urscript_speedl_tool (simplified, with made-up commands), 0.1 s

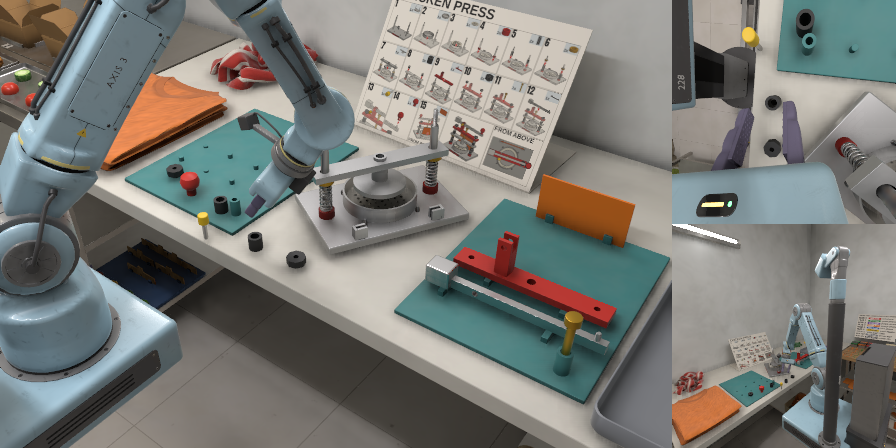R -128 639 956, -53 83 20, 36 0 93, 36. Base. Camera 1580, -1 59 81, 100 2 0

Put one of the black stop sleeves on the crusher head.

speedl(in_tool([-0.029, -0.023, 0.081, -0.07, 0.07, 0.09]), a=5)
rq_move(130)
set_base([0.000, 0.000, 0.00])
